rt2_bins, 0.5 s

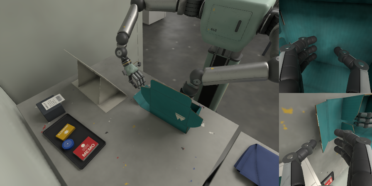R 540 -296 882, 6 63 -78, -3 78 63, 40, tips 0 -30 145, 23 28 147, 0 28 146, -23 28 147. L 539 -18 827, 5 -24 -97, -3 97 -24, 39, tips 0 29 144, 23 -28 146, 0 -28 146, -23 -28 146. Base. Camera 1096 234 1583, -52 -48 -71, -66 75 -3

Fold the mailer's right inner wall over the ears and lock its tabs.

0 130 129 106 130 129 129 173 128 128 128 128 128 128 128 128 128 128 128 128 128 129 113 128 128 128 171 128 129 129 128 128 128 128 128 128 128 128 128 128 128 128
